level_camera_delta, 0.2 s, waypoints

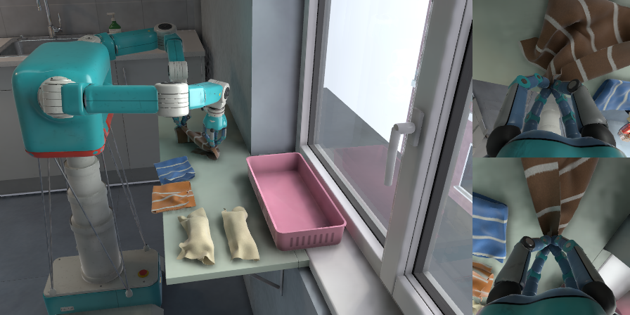R -89 695 1431, -9 99 14, 97 12 -20, 1, tips 0 -9 123, 7 0 125, 0 5 120, -8 0 125. L -225 679 1579, -2 100 -1, 94 1 -35, 1, tips 0 7 122, 13 0 119, 0 -8 123, -9 0 124. Base. Camera 768, 0 47 88, 100 1 0

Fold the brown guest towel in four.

R496491501501496499499t500528478i460500462m500471473r539500463 L500492503500500500499t500476481i473500480m500537467r538500464 B500500500
